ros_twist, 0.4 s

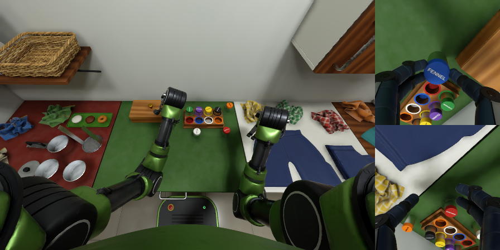R 461 -339 952, 10 0 -99, -76 64 -8, 59, tips 0 -39 146, 12 37 147, -12 37 147. L 548 87 931, 0 0 -100, 85 53 0, 33, tips 0 26 145, 12 -24 146, -12 -25 146. Base. Head 0 57. Camera 103 -1 1565, 54 0 -84, 0 -100 0

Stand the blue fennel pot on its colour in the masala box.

right_twist: {linear: {x: 0.000, y: -0.001, z: 0.000}, angular: {x: 0.00, y: 0.00, z: 0.00}}
right_gripper: {position: 0.060}
right_thumb: {thumb_x: 0.000, thumb_y: 0.000, thumb_z: 0.000}
right_index: {index_x: 0.000, index_y: 0.000, index_z: 0.000}
right_middle: {middle_x: 0.000, middle_y: 0.000, middle_z: 0.000}
left_twist: {linear: {x: 0.066, y: -0.185, z: 0.000}, angular: {x: 0.01, y: 0.01, z: 0.04}}
left_gripper: {position: 0.018}
left_thumb: {thumb_x: 0.000, thumb_y: 0.000, thumb_z: 0.000}
left_index: {index_x: 0.000, index_y: 0.000, index_z: 0.000}
left_middle: {middle_x: 0.000, middle_y: 0.000, middle_z: 0.000}
cmd_vel: {linear: {x: 0.000, y: 0.000}, angular: {z: 0.000}}
head: {pan: 0.00, tilt: 0.00}
